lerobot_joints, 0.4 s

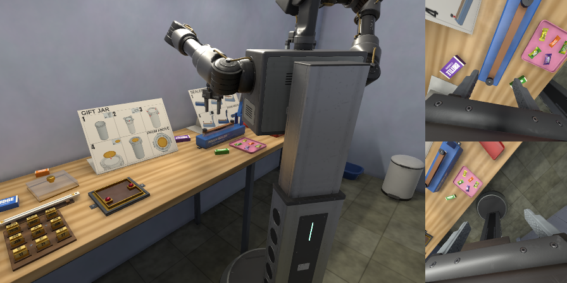R joints 142 26 -90 121 -83 52 -172, 353 -157 478, 0 0 -100, 0 -100 0, 110. L joints 114 25 -125 103 -61 16 119, 532 221 194, 0 0 -100, -72 -70 0, 69. Torso joints 781. Base. Camera -757 459 563, 91 -17 -39, -18 -98 1
{"right_j1.pos": 142.3, "right_j2.pos": 26.3, "right_j3.pos": -90.0, "right_j4.pos": 121.2, "right_j5.pos": -83.5, "right_j6.pos": 51.9, "right_j7.pos": -171.9, "right_grip.pos": 100, "left_j1.pos": 114.2, "left_j2.pos": 25.1, "left_j3.pos": -125.2, "left_j4.pos": 103.0, "left_j5.pos": -61.4, "left_j6.pos": 15.9, "left_j7.pos": 119.3, "left_grip.pos": 63, "t1.pos": 780.7, "forward.pos": 0.0, "left.pos": 0.0, "turn_left.pos": 0.0}

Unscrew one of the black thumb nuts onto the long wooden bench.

{"right_j1.pos": 142.4, "right_j2.pos": 26.3, "right_j3.pos": -90.0, "right_j4.pos": 121.1, "right_j5.pos": -83.6, "right_j6.pos": 52.0, "right_j7.pos": -172.0, "right_grip.pos": 100, "left_j1.pos": 113.5, "left_j2.pos": 28.3, "left_j3.pos": -126.6, "left_j4.pos": 106.8, "left_j5.pos": -60.4, "left_j6.pos": 12.7, "left_j7.pos": 101.5, "left_grip.pos": 53, "t1.pos": 780.0, "forward.pos": 0.0, "left.pos": 0.0, "turn_left.pos": 0.0}
